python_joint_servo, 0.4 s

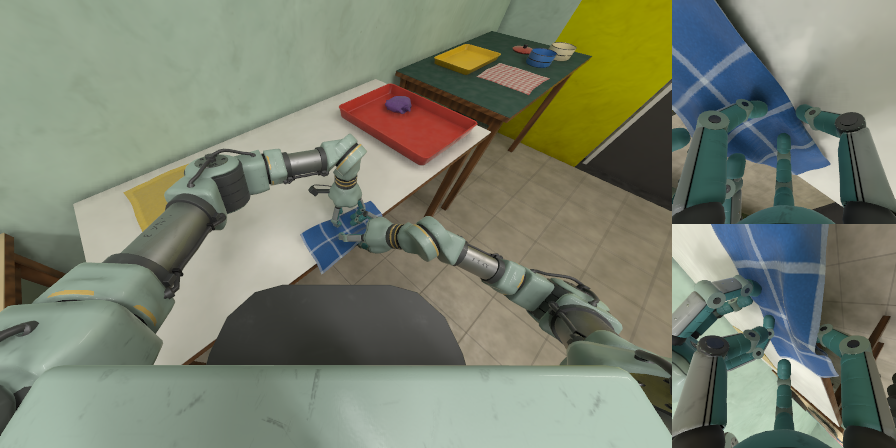R joints 32 40 -58 124 -161 62 61, 456 -46 37, 47 62 -63, -88 28 -39, 45, tips 0 -29 147, 27 16 146, -27 16 146. L joints 75 5 -91 70 -134 100 65, 535 -27 15, 0 0 -100, 87 49 0, 39, tips 0 24 146, 27 -14 146, -24 -14 146. Torso joints 332. Base. Head 0 54. Camera 98 -2 587, 58 0 -82, 0 -100 0
right.servo_j([0.563, 0.705, -1.004, 2.171, -2.812, 1.089, 1.059])
right.gripper.move(0.045)
right.move_thumb(0.000, -0.029, 0.147)
right.move_index(0.027, 0.016, 0.146)
right.move_middle(-0.027, 0.016, 0.146)
left.servo_j([1.312, 0.080, -1.582, 1.225, -2.344, 1.745, 1.137])
left.gripper.move(0.039)
left.move_thumb(0.000, 0.024, 0.146)
left.move_index(0.027, -0.014, 0.146)
left.move_middle(-0.024, -0.014, 0.146)
torso.move(0.332)
base.move(0.000, 0.000, 0.000)
head.move(0.001, 0.950)

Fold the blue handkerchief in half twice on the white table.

right.servo_j([0.557, 0.711, -1.010, 2.167, -2.811, 1.091, 1.054])
right.gripper.move(0.032)
right.move_thumb(0.000, -0.021, 0.147)
right.move_index(0.023, 0.013, 0.146)
right.move_middle(-0.021, 0.012, 0.146)
left.servo_j([1.308, 0.081, -1.585, 1.229, -2.349, 1.744, 1.143])
left.gripper.move(0.031)
left.move_thumb(0.000, 0.016, 0.147)
left.move_index(0.028, -0.016, 0.146)
left.move_middle(-0.019, -0.011, 0.147)
